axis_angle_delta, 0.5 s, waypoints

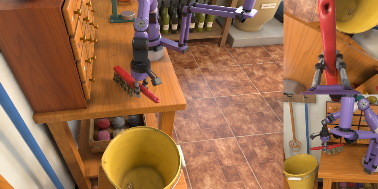R 305 191 862, 0 1 -100, 97 -25 0, 20. Camera 774 568 1426, -56 -45 -69, -62 79 -1

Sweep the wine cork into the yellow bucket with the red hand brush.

position: -0.2 -6.7 -1.3; rotation: -0.01 0.01 -1.00 28.2; gripper: 0.0
